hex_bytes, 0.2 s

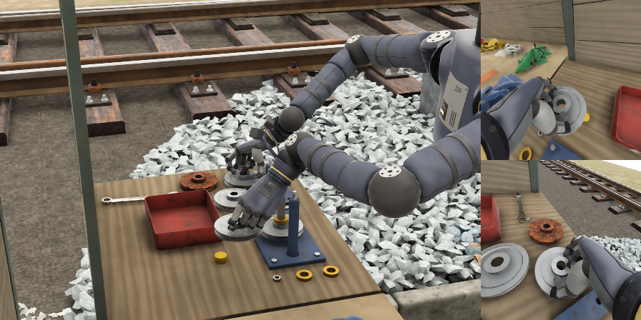R 1 916 1837, -22 90 -38, -86 0 50, 31, tips 16 15 107, 16 79 108, 6 43 74, -10 40 66, -21 39 60. L -7 806 1385, -38 90 22, 50 0 87, 20, tips 17 -24 108, 17 -74 108, 6 -45 63, -10 -43 56, -22 -42 51. Base. Camera 929, 0 42 91, 100 1 0

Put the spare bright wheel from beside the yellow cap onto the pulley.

80080180E800800800ADF8008008008008008008008008008008008008008008008909B2682800800800F18800800800800800800800800800800800800800800800800800800
